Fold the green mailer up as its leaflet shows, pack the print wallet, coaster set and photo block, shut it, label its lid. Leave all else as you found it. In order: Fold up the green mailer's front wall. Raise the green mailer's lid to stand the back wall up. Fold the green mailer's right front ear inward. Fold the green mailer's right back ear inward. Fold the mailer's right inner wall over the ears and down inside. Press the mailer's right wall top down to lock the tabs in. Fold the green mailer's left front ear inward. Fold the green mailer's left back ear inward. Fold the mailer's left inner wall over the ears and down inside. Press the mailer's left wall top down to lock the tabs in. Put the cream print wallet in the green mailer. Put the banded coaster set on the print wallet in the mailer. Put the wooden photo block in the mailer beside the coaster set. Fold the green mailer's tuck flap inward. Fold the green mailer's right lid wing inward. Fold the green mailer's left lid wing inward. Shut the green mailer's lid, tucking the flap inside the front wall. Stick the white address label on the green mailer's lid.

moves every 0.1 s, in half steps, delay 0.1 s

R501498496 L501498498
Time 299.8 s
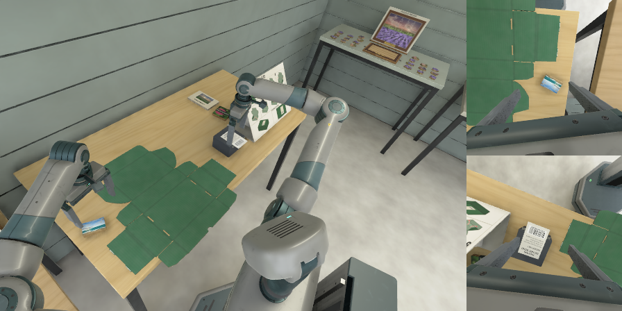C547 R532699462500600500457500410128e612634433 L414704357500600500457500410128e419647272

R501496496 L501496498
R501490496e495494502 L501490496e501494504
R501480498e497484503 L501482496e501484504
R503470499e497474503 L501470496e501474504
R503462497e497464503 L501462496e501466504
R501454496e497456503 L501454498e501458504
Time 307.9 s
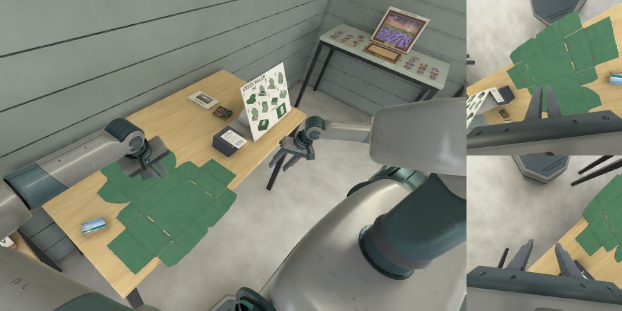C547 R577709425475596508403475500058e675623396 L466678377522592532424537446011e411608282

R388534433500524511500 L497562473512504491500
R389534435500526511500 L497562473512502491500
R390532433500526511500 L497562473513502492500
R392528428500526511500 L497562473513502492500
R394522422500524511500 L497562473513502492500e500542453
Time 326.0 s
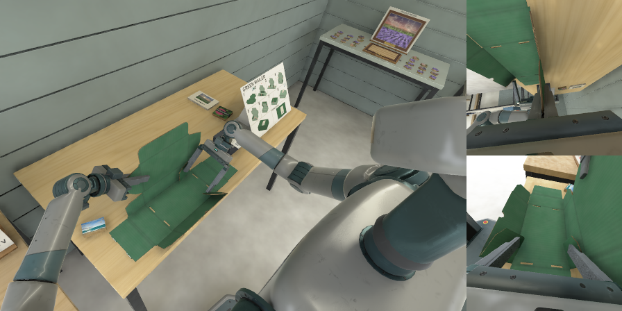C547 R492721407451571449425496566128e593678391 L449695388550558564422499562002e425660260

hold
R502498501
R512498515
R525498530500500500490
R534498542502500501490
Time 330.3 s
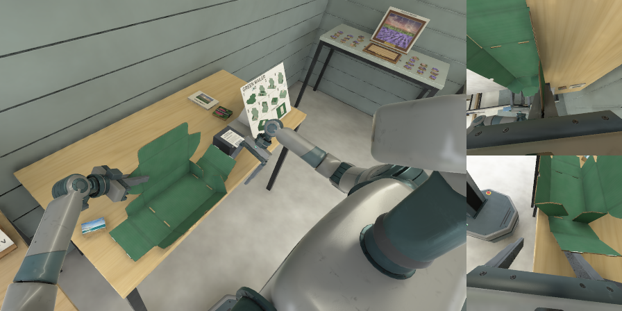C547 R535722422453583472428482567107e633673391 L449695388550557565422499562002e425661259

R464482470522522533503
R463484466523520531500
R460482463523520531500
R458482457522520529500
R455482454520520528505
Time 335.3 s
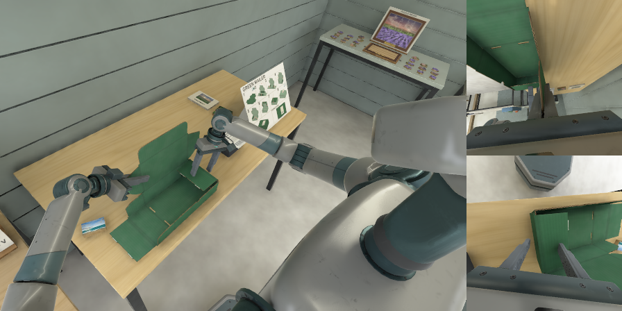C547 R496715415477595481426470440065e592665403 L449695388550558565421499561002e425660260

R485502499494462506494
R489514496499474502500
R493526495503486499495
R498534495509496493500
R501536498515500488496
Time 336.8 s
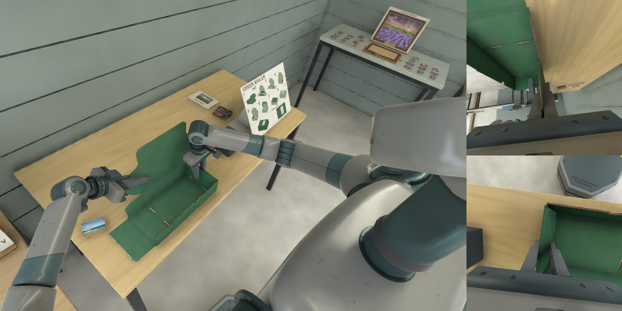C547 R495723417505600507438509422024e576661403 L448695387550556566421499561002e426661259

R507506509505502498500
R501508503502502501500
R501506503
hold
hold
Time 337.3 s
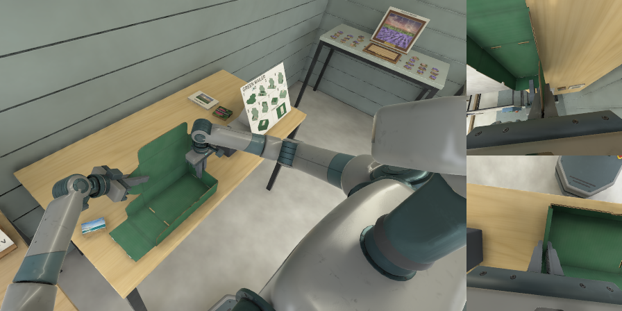C547 R496724419503600504438505422010e578661404 L448695388550558565421499562002e425660259

R501504503508502494509 L507512498499500497528
hold
R502502501508502494509 L506506502
R502502501503500497509
R503502499503500499500 L498496493
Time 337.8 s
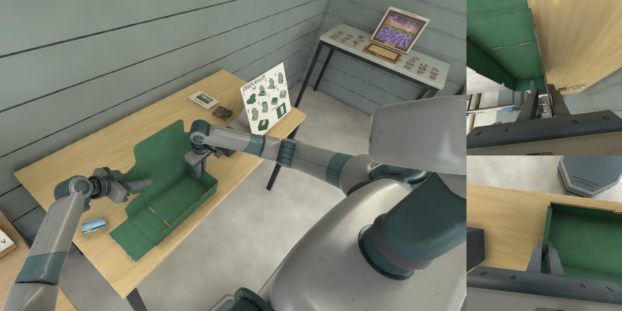C547 R496724419505600507438508422012e577661404 L449697388550558564421500562030e426661259

R503502499500500500509 L478496467e486490474
L451494434
L430494409
R503500499503502499500 L425492399
L430494392500502500500
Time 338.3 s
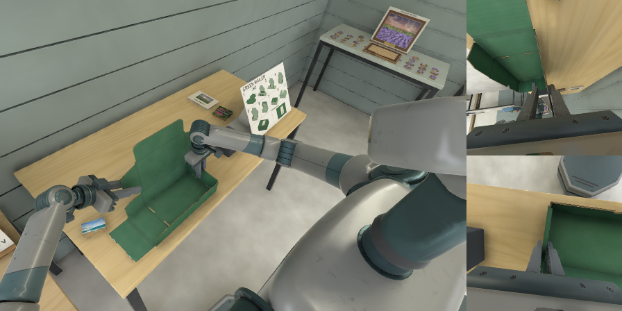C547 R496724419505600506438508422012e577661404 L440696376550558565421500561030e423659250

L445494393500500500500
L495502401500492500500
L549508416503484499500e510490389
L592512446503476499500
L608510477504472499497
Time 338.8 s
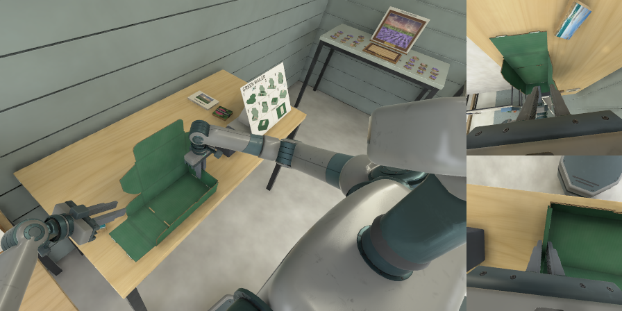C547 R496724419505600506438508422013e577661404 L437697354546557568417499556030e422655227

L611506522505472498500
L605504556505472498497
L601502580505472498500e556592562
L598500588505470498497
L594500589505468498500
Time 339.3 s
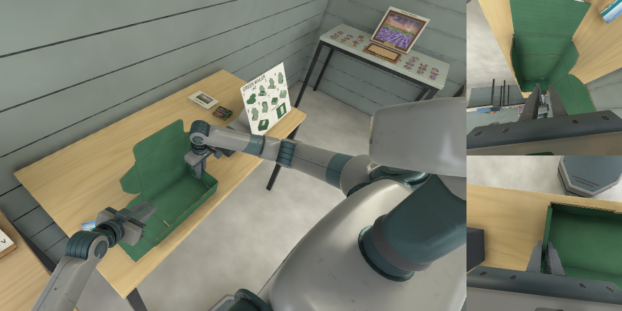C547 R496724419505600506438508422013e577661403 L460699363530555578407499536021e428664224

L590500587504468499497
L591502585504468499500
L591500585504468499497
L591502585504468499500
L591502585504468501497
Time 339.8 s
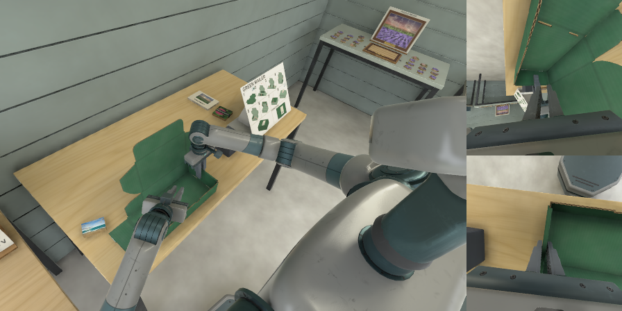C547 R496724419505600506438508422013e577661403 L481699383511551585401500513015e454689244

L591504583504468501500
L592504582504470501497
L590506581502476501500
L586510580502484501497
L568528560500490500500
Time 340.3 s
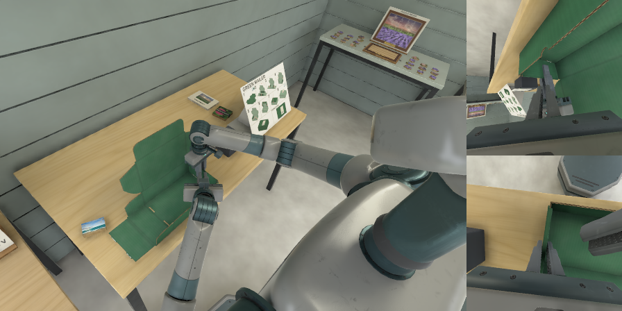C547 R496724419505600506438508422012e577661403 L503700404491549587400500490001e496701269

L544546539500496500497
L522550516
L508542503
L503536497
L499534496
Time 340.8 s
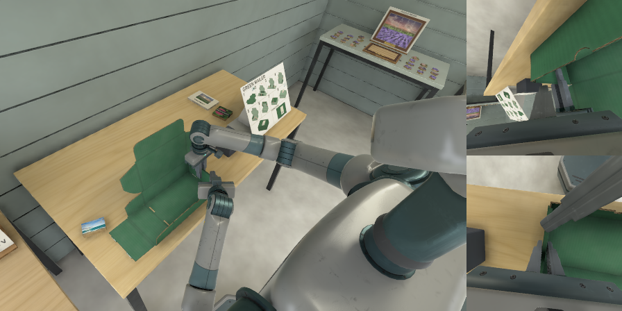C547 R497724419505600506438508422012e577661403 L509709410490549587401500488000e503701271

L499532497
L498536495
hold
R501500498501500498517 L494536494
hold
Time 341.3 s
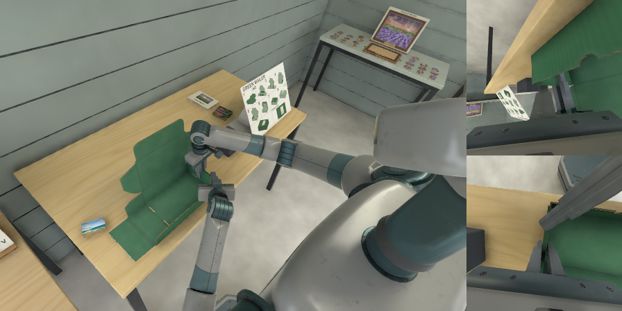C547 R497724419505600507438508422013e577661403 L509710410490545589401500489000e504702269

hold
hold
hold
L496538494
L496542494
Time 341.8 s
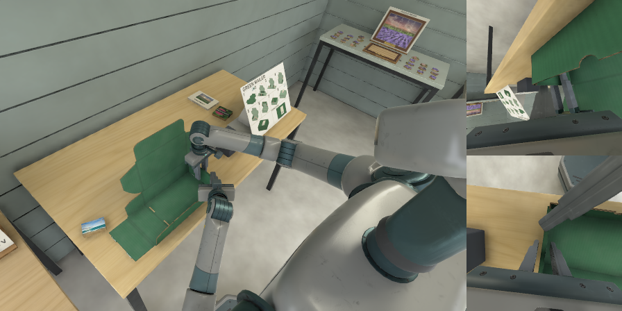C547 R497725419506600507438509422030e577661403 L509710410490545589401500489000e504702269

hold
hold
L494542492
L494534492
L494496492
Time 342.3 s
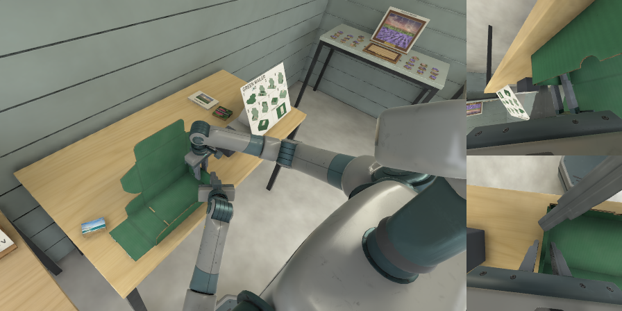C547 R497725419506600507438509422030e577661403 L509710410490544589401500489000e504702269

L494458492
L496450494
L501458498
hold
hold
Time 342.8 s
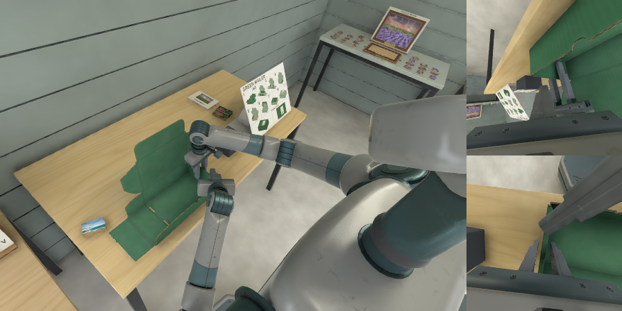C547 R496725419506600507438509422030e577661403 L508704410490549587401500488000e503701272

hold
hold
hold
R499498497 L497498497
L496498494
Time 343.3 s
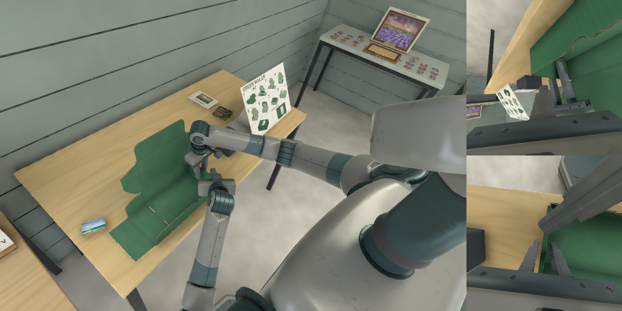C547 R497725419506600507438509422030e577661403 L508703410490549587401500488000e503701273

hold
hold
hold
L500522500
L500544500e494502492
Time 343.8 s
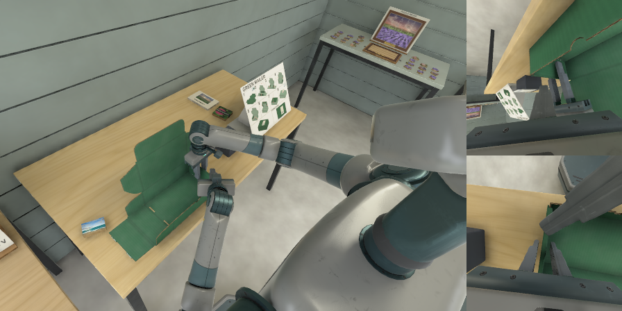C547 R496725419506600507438509422030e577661403 L508704409490549587401500488000e503701272

L498552499
L499544497
L499536497
L500542494
L499542496
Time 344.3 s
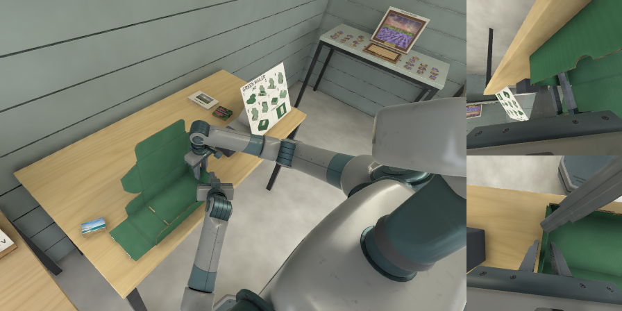C547 R496724419506600507438509422030e577661403 L508710410490546588401500489000e503701270

hold
hold
hold
hold
L499496496
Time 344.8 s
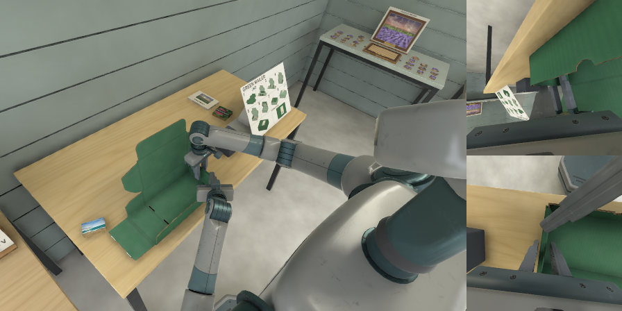C547 R496725419506600507438509422030e576661403 L508710410490544589401500489000e503702269

L496456488
L480444461490504503500
R501496498499500502500 L461448425494508504500
R502496494497500503500 L442476394493514508500
R501500492494500506485 L431486389490520509500
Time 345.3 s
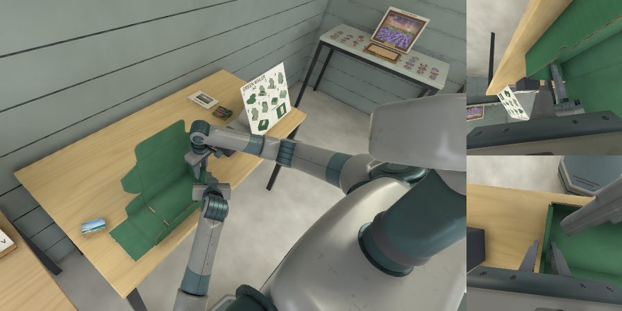C547 R496725420505600506438508422030e577661404 L503703402491550586400498491000e498702267

R499504496491500507500 L424492397490526511500e350472421
R500506500490500509482 L420496404490528511525
L417496405490528511500
L418496401490528511540
L418494401489528513540
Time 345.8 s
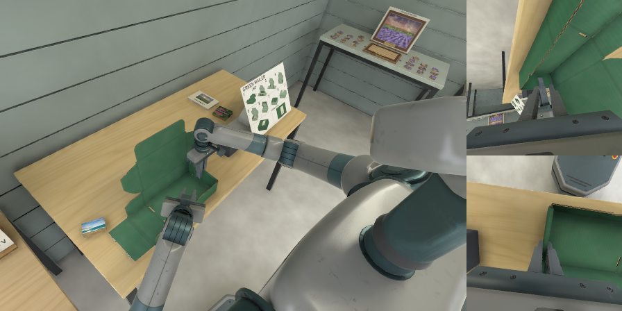C547 R496725419500600500438500422009e580662404 L485701377504557582402489513043e462693244

L418494401489528513540
L416494402489526513540
L418500403490526511540
L427524413490528511523
L441552428490526511500
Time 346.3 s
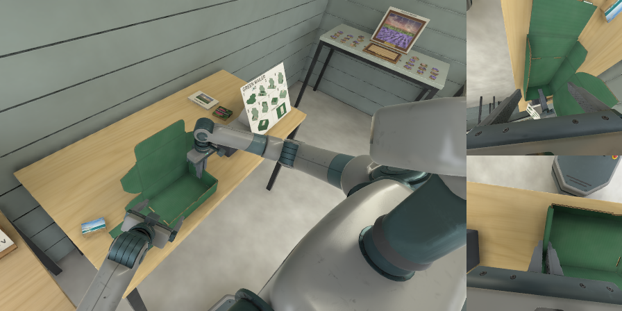C547 R496725419500600500438500422009e580662404 L468701357514563576407482532128e440676227

L460582452491520507500
L480592474494510504500
L493568489
L499534496
hold
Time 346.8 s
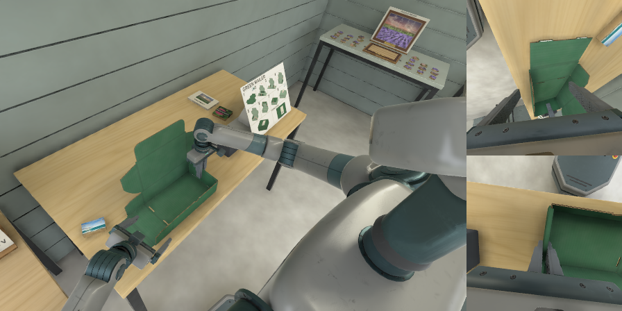C547 R496725419500600500437500422009e580662404 L461718348519568571412480543128e433667217

L503500499
hold
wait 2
L504498501
L506498502
hold
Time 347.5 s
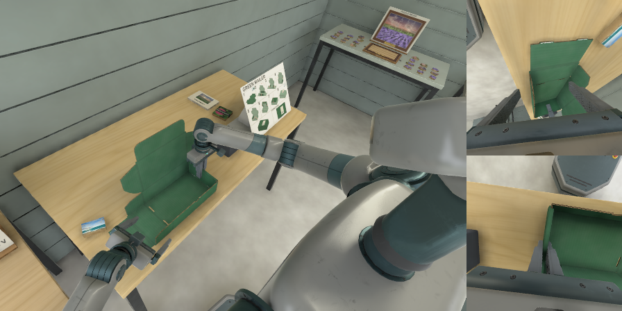C547 R496725419500600500437500422009e580662404 L461718348519568571412479543128e434667217

hold
hold
L470494525504496506500
L437490552507490509500
L413486571511486512500
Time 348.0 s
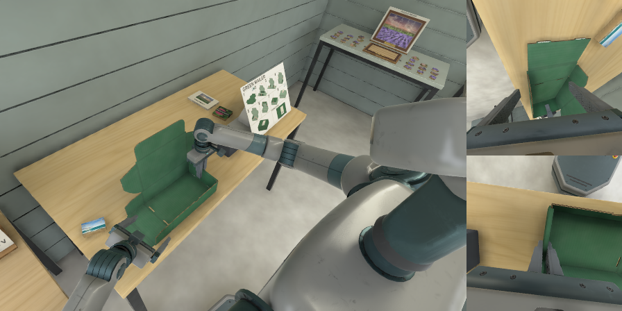C547 R496725419500600500437500422009e580662404 L458718351517567572412477542128e434668218

L414488569509486512500
L441498551500500500500
L472508530489516488500
L496514518482528479500e454456562
L507516511479532476500
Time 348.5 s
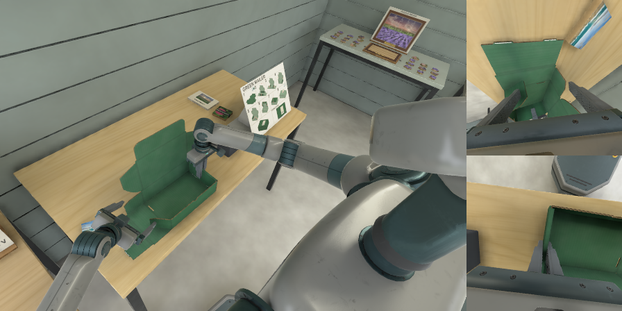C547 R496725419500600500437500422009e580662404 L444718363521568570413480545128e427664231

L516516510480532474500
L522514510481530476500
L532506505488520485500
L542500500496508494474
L548498496500500500500
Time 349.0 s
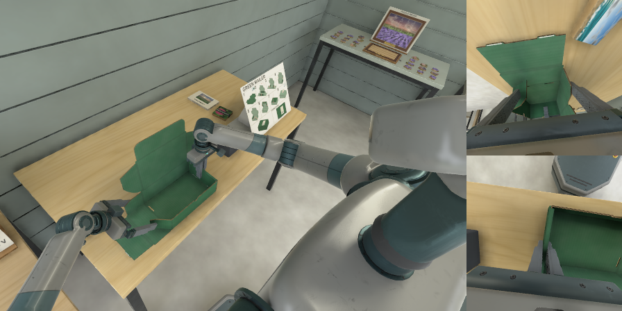C547 R496725419500600501437500422009e580662404 L448721365543571556422499562126e424661242

L553498500501496503465
R501502496 L560498528502494505500
L566498553504494506488
L561498562
L546498555502498501527
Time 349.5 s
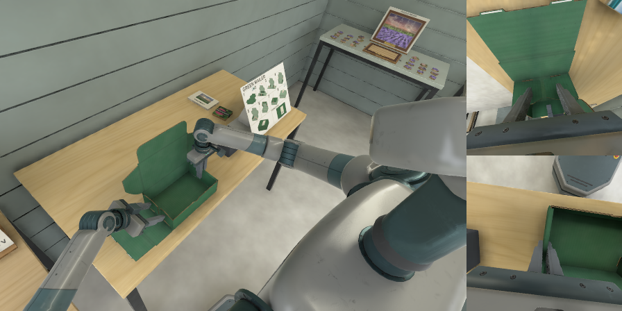C547 R496725419500600501438501422009e580662404 L460721370539571559420495559064e427664245

L538500543
L532500537500500500539
L523500525
hold
hold
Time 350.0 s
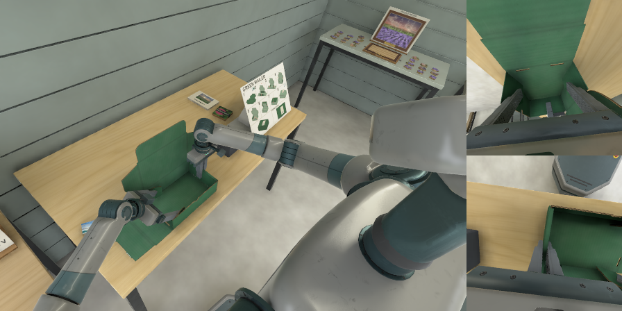C547 R496725419500600501438500422009e580662404 L467721379539571559419495559117e431668254

hold
hold
L498498493
L477496469
L450494438500500500490
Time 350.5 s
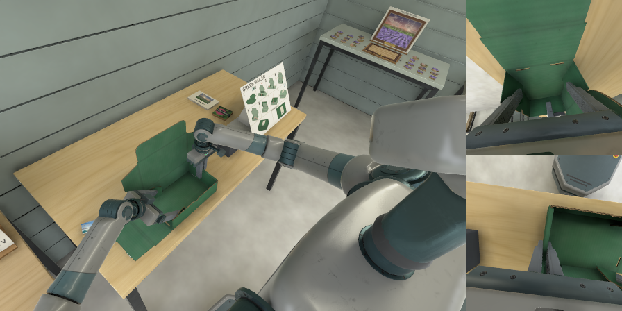C547 R496725419500600501438500422009e580662404 L467721378539571559419495559117e431668255

L429490413494504500490
L423486405484508497465
L430474411479498493500
L436464418476482489465
L441460422475470487500
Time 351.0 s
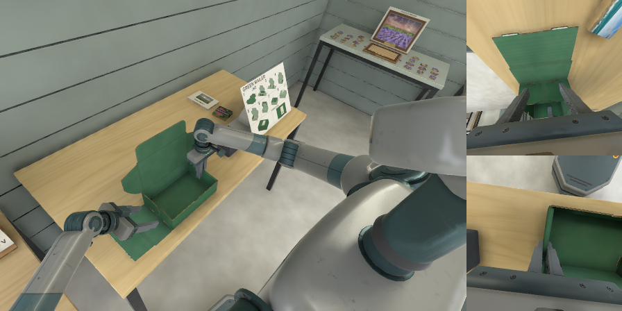C547 R496725419500600501437500422009e580662404 L452718360541575552419503559065e424660241

R503502499498500499500 L440460424476466485477
R504502499495500502500 L440470424476466485500
R504502501491500507500 L439482421478466486477
R506502502486500510500 L439500421478466486500e488460445
R506502502486500510500 L442516424478466486490
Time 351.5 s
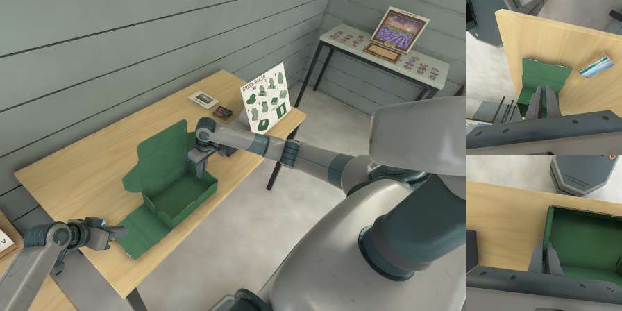C547 R496725419497600497438496422009e581662404 L438712342536580548408521534011e419650226

R506502502486500510500 L455544442476466485500
R506502502486500510500 L473568463476468485500
L492580487477470488500
L505576504481474489500
L508550507487482493500
